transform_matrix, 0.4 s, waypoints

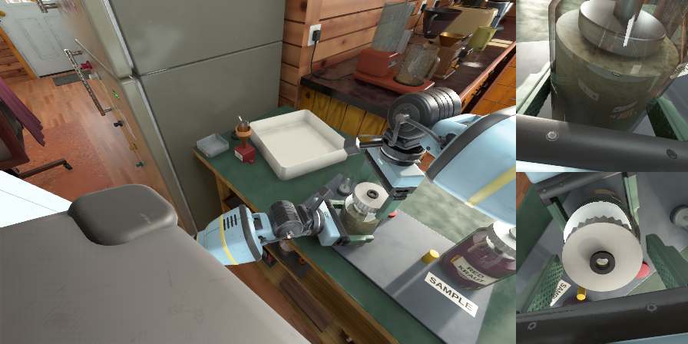R 567 40 179, 0 1 -100, 73 68 1, 89. L 569 38 73, 71 -65 -25, -67 -74 0, 91. Base. Camera 168 51 556, 55 44 -70, 63 -78 0
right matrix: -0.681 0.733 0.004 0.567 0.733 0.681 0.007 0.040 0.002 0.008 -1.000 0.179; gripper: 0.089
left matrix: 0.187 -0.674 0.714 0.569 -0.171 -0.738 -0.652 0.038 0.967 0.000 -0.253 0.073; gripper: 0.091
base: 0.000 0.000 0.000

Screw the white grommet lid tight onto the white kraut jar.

right matrix: -0.687 0.727 0.004 0.567 0.727 0.687 0.007 0.040 0.003 0.008 -1.000 0.179; gripper: 0.049
left matrix: 0.188 -0.674 0.714 0.569 -0.172 -0.739 -0.652 0.038 0.967 0.000 -0.254 0.073; gripper: 0.081
